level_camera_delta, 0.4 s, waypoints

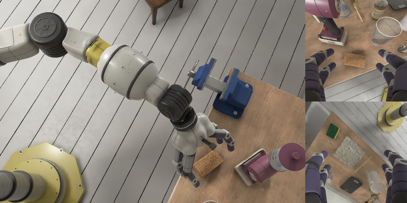R -108 980 -572, 0 100 0, -28 0 96, 202, tips 29 -117 235, 29 116 235, -29 116 235, -29 -116 235. L 214 1159 113, 42 79 -45, -72 0 -69, 162, tips 29 94 234, 29 -94 235, -29 -94 235, -29 94 235. Camera 1251, 0 96 29, 100 0 0

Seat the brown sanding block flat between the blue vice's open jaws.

R500500500 L522528482500514500501t500500500i500500500m500500500r500500500
